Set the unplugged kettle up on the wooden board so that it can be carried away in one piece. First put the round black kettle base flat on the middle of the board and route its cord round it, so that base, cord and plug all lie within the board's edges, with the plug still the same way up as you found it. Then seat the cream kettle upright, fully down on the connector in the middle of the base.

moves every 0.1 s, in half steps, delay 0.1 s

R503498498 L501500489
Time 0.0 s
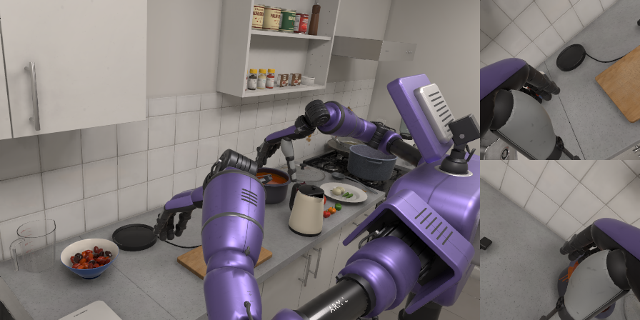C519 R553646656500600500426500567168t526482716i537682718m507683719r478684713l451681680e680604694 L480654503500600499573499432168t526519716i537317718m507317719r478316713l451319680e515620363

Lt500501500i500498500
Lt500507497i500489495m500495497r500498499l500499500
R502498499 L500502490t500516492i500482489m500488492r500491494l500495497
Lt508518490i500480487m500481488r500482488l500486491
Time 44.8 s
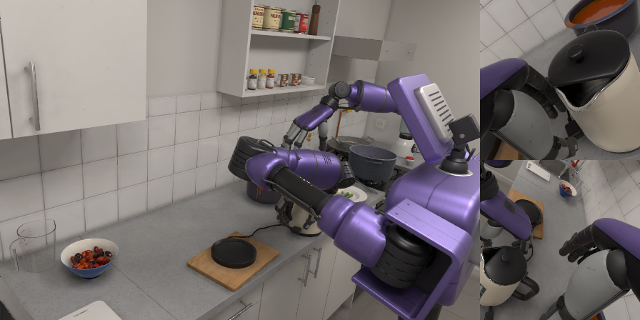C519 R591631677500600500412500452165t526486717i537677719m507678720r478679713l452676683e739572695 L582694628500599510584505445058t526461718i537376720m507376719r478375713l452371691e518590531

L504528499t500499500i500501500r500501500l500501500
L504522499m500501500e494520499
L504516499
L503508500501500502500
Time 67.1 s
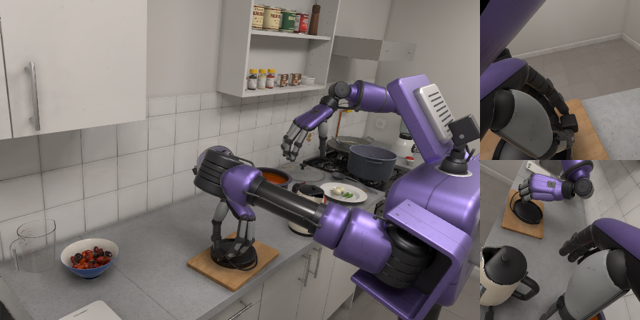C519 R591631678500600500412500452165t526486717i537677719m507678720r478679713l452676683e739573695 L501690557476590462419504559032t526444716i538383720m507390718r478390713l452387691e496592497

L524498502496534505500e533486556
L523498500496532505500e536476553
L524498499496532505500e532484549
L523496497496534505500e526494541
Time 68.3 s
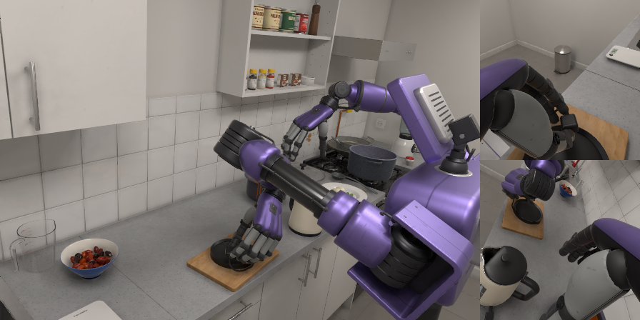C519 R591631677500600500412500452165t526486717i537677719m507678720r478679713l452676683e739573695 L512690559443582492485499599032t526444716i537383720m507390718r478390713l452387691e508574511

L508498497498508501500
L506498498499502498500
L503498498498498497500
hold
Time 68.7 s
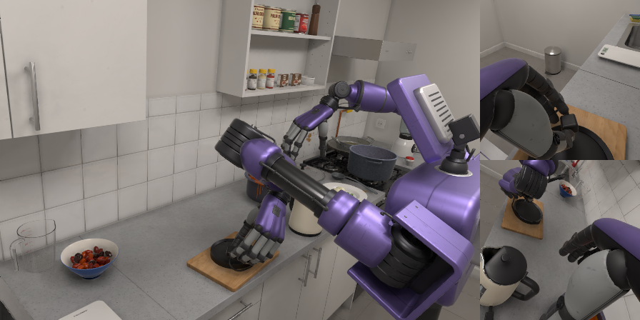C519 R591631677500600500412500452165t526486717i537677719m507678720r478679713l452676683e739573695 L513690559442582495491500600032t526444716i537383720m507390718r478390713l452387691e509573512

hold
L500498500500496500500
L497498500500494500500
L491498502500488500500
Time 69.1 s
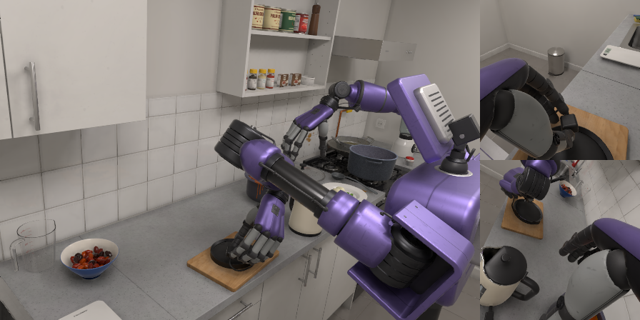C519 R591631677500600500412500452165t526486717i537677719m507678720r478679713l452676683e739573695 L513690559443582493488501599032t526444716i537383720m507390718r478390713l452387691e509574512

L487500503500480500500
L484498505499474498500e498530514
L481498505499470498500e498530514
L478498504499468498500e496534511
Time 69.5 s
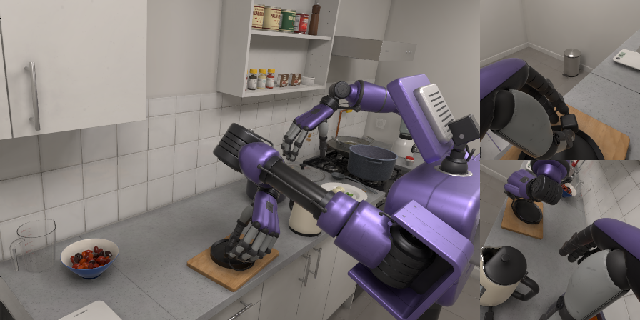C519 R591631677500600500412500452165t526486717i537677719m507678720r478679713l452676683e739573695 L509690559448583480468503595032t526444716i537383720m507390718r478390713l452387691e508578512

L477500503502470499500e493534508
L476500501503472498500
L474498499502472496500
L473498498502472493500
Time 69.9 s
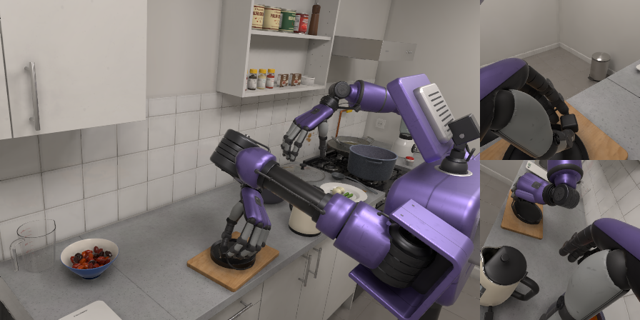C519 R591631677500600500412500452165t526486717i537677719m507678720r478679713l452676683e740572695 L505690559456584468447505585032t526444716i537383720m507390718r478390713l452387691e506581512

L472500496505472494500t503489498i499513497r500501500
L471498495505474494500e489532496
L471500492504474492500e492534499
L472502493504474492500e491542502
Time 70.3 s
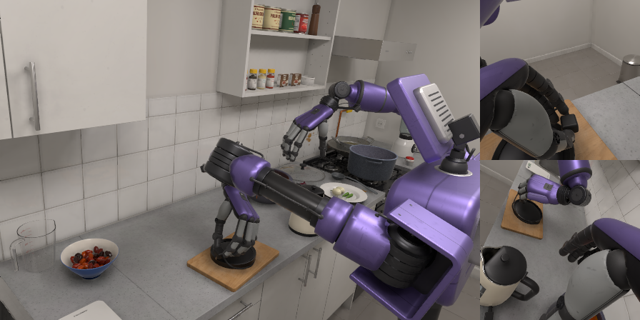C519 R591631677500600500412500452165t526486717i537677719m507678720r478679713l452676683e740573695 L500690558471587460429509570032t527445717i537383720m507390718r478390712l452387691e502587508

L471508495502472493500t503488497i499513497m500501500r500501500l500501500e495542504
L472512493502472493500e500538513
L475514494502474493500e504536522
L478514494502478493500e508534524
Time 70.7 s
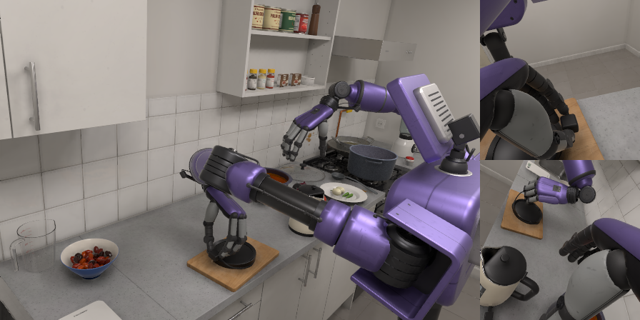C519 R591631677500600500412500452165t526486717i537677719m507678720r478679713l452676683e740572695 L494692558489589456416515552031t527445717i537383720m507391718r478391712l452388691e499592505

L484512495502482496500e509532526
L491510494502488499500e510530530
L495506496500494500500e516528533
L500502497501498502500
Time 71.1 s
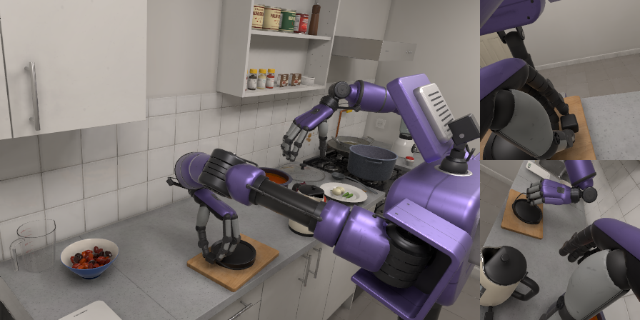C519 R591631677500600500412500452165t526486717i537677719m507678720r478679713l452676683e740572695 L491695557500589455410519539031t527445717i537383720m507391717r478391712l452388691e499594505

hold
hold
hold
hold
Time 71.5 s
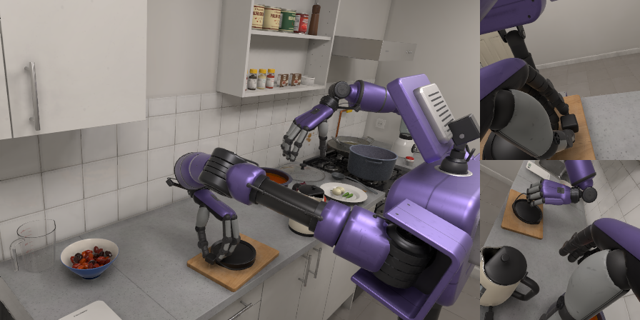C519 R591631677500600500412500452165t526486717i537677719m507678720r478679713l452676683e739573695 L491696557499590456410518539031t527445717i537383720m507391717r478391712l452388691e499594505

L502500499
L503502498499500498500e518530539
L503502498
L504502499
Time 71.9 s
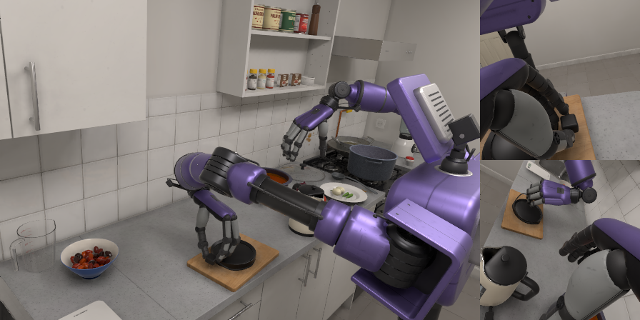C519 R591631677500600500412500452165t526486717i537677719m507678720r478679713l452676683e739573695 L492696557500589455410519539031t527445717i537383720m507391717r478391712l452388691e499593506

L503502498500502500500t501490498i499510498
Lt500497499i500503499
Lt500501500i500499500m500499500r500499500l500499500
L503500498t501502500i500498500m500497500r500497500l500497500
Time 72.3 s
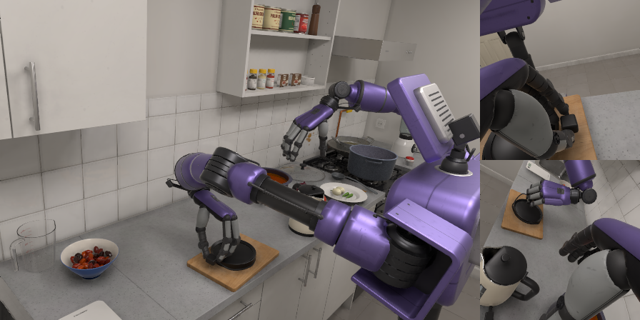C519 R591631677500600500412500452165t526486717i537677719m507678720r478679713l452676683e739572695 L492696557500589455410520540033t526446717i537382720m507391718r478392712l452388691e500594506

Lt501503500i500497500m500496500r500495500l500496500
Lt501504500i500496500m500495500r500494501l500495500
Lt500508501m500494501r500490501l500491500
Li500500499m500494501r500488501
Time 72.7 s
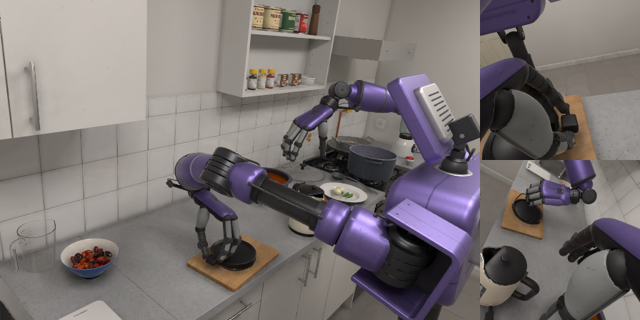C519 R591631677500600500412500452165t526486717i537677719m507678720r478679713l452676683e739572695 L492697557500589455410520540041t527449717i537379720m507386718r478387712l452382691e500594506

Lt500505500m500496501
Lr500498500
Lt500502500m500499501r500502500
hold
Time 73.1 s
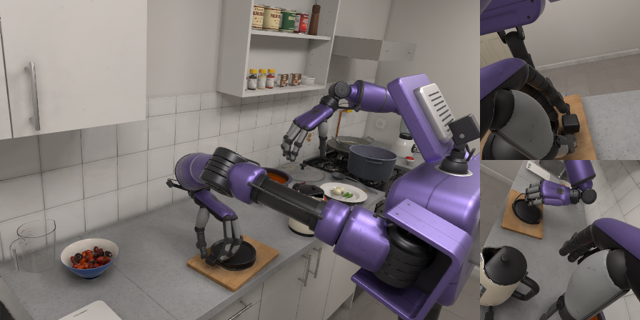C519 R591631677500600500412500452165t526486717i537677719m507678720r478679713l452676683e739572695 L492697557500589455410520540049t526455717i537379719m507381719r478377713l452376691e500594506

hold
L502496496m500499500l500499500e514526532
L503490498t500502500i500498500m500497500r500498500l500497500e516520531
L502480499503498500500e508520517
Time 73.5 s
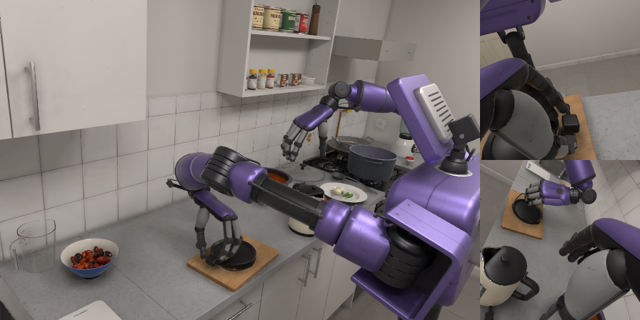C519 R591631677500600500412500452165t526486717i537677719m507678720r478679713l452676683e739573695 L492696557500589455410520540051t526457718i537379719m507380719r478379713l452376691e500593507

L500468497506496501500t500504500i500496500m500496500r500496500l500496500e497520500
L500456490511492501500r500497500e482516476
L499448486516488501500t500503500i500497500m500497500r500497500l500497500e474510449
L496442478522480499500r500498500e471494432
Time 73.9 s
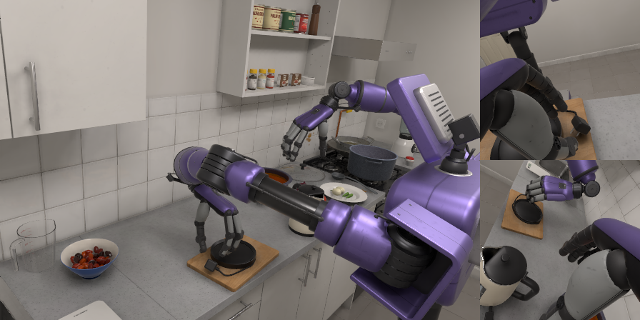C519 R591631678500600500412500452165t526486717i537677719m507678720r478679713l452676683e739573695 L492688557499593462408514537059t526461718i537375719m507375719r478374713l452371691e495588495

L491444469524476499500
L486450458524474499500
L482454451523470497500
L483458448520470497500e480500402
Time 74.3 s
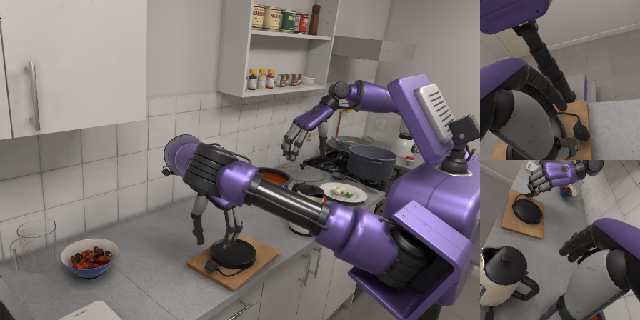C519 R591631677500600500412500452165t526486717i537677719m507678720r478679713l452676683e739573695 L490679551500597478403506524061t526461718i537374719m507374719r478373713l452370691e491581475

L484460447520470497500e487498404
L484462447519470498500e491504406
L483464442517472499500
R503502490 L480468437513472500500e495532408
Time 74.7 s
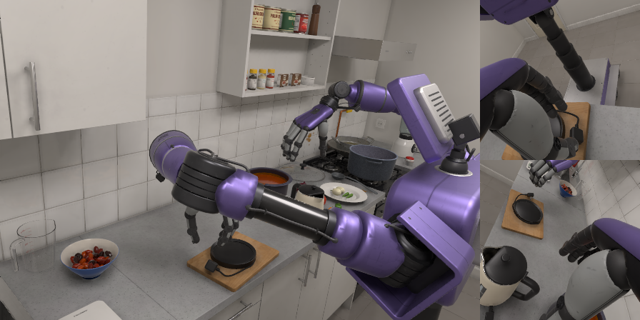C519 R591631677500600500413500452165t526486717i537677719m507678720r478679713l452676683e739572695 L486671541501600493400501502061t526462718i537374719m507374719r478373713l452370691e488577445

R504506482 L478472431509470498500e497542414
R505512471 L475476428505468496500e500542424
R508518458 L476480425502466496500e502546430
R509524446 L473482422499466496500
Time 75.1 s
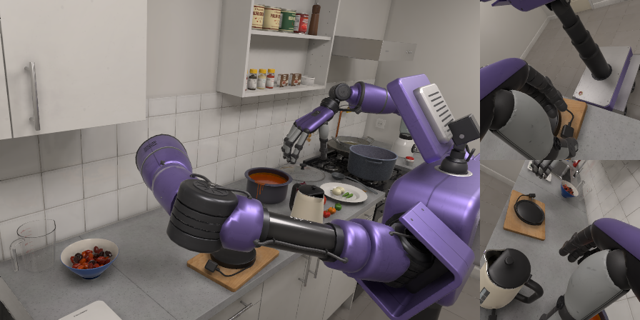C519 R592633673500600500412500452165t526486717i537677719m507678720r478679713l452676683e740573695 L481665527499600501402499478061t526462718i537374719m507374719r478373713l452370691e490582417

R510530437 L473482422498468497500
R511530436 L475480424498468497500
R513528437e482504503 L475480428499468498500
R512524443e480502503 L479484436499472498500
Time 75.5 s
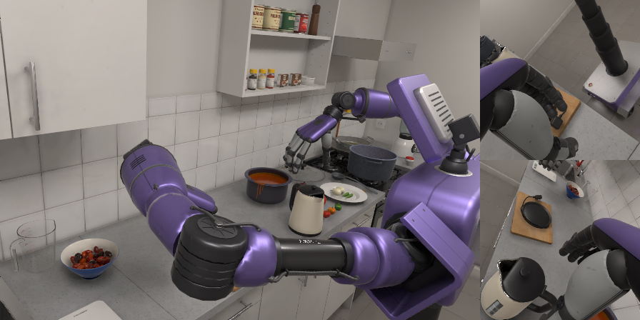C519 R594640660500600501412501452165t526486717i537677719m507678720r478679713l452676683e742573695 L475661511500600500412500453061t526462718i537374719m507374719r478373713l452370691e496591395

R508520451e478504504 L483486445499478498500
R506514468 L488490461499484498500
R505508481 L493492478497492500500
R503502490 L499496488
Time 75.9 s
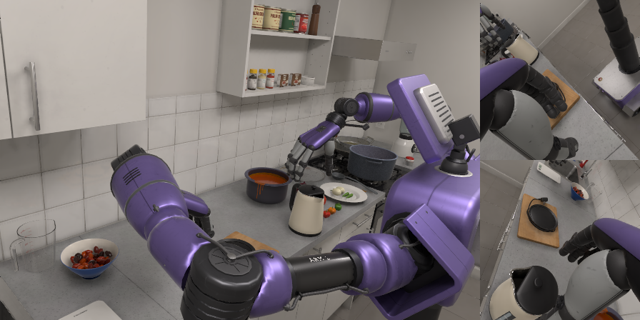C519 R595645651500600501412501452165t526486717i537677719m507678720r478679713l452676683e742572694 L471659500501600502421502439061t526462718i537374719m507374719r478373713l452370691e502597381

L502498496497500500500
hold
hold
hold
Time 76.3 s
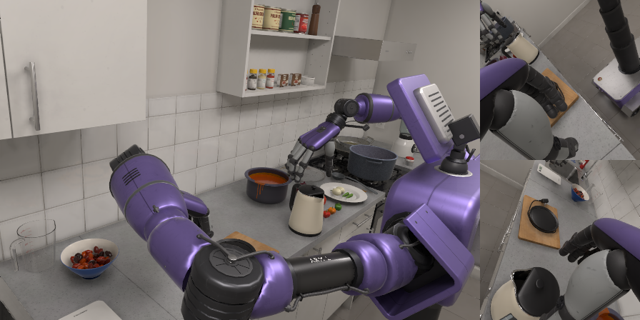C519 R595645650500600500412500452165t526486717i537677719m507678720r478679713l452676683e742572694 L471659499501600500421501438061t526462718i537374719m507374719r478373713l452370691e502597381

hold
R502496499
R500496500
hold
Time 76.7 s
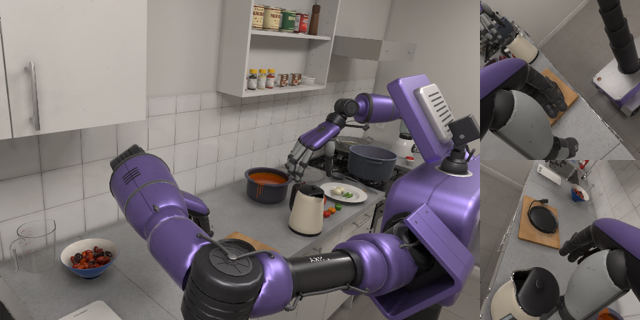C519 R595645650500600500412500452165t526486717i537677719m507678720r478679713l452676683e742573694 L471659499501600500421501439061t526462718i537374719m507374719r478373713l452370691e502597381

hold
hold
L505502504503500498500
L507508510508498494500m500501500
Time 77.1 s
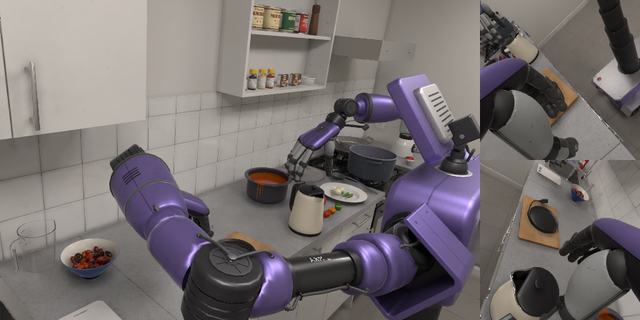C519 R595645650500600500412500452165t526486717i537677719m507678720r478679713l452676683e742573694 L471659500501600501421501439061t526462718i537374719m507374719r478373713l452370691e502597381

L513520517516494491500
L519530525523492487500i499499500r500501500l500501500e495516504
L524540532532490483500t500499500i500501500e499524496
L529546538537488479500i500502500m500501500r500502500
